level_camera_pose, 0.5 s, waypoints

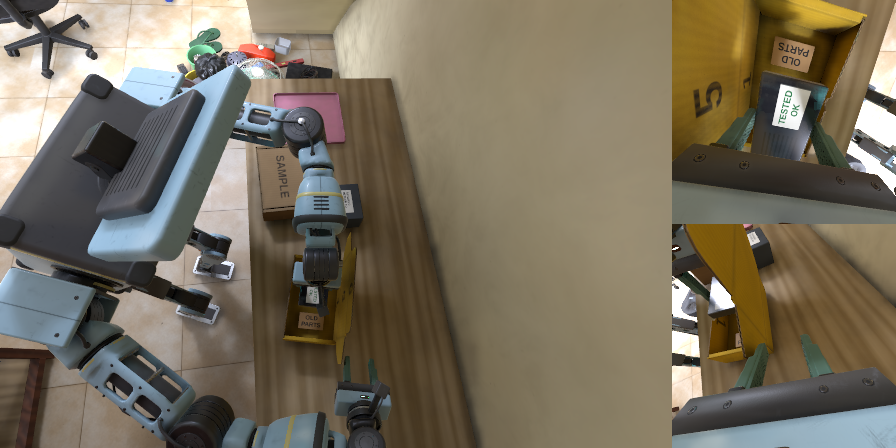R 162 862 -7, 8 68 73, 99 -1 -10, 46. L 56 907 188, 1 100 0, -100 1 9, 75. Base. Camera 1022, 11 92 37, 99 -12 0
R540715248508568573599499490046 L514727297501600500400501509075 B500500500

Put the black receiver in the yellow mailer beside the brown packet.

R540716248 L515738298501600500400501509070
